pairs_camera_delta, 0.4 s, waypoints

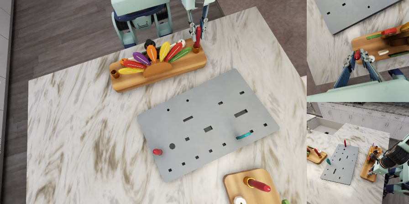R 173 -264 651, 22 53 82, -96 28 7, 20. Camera 700, -17 -31 -94

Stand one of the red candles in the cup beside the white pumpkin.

position x=+0 y=+0 z=+0 rotation rx=+0.1 ry=+0.1 rz=+0.0 grip=+10
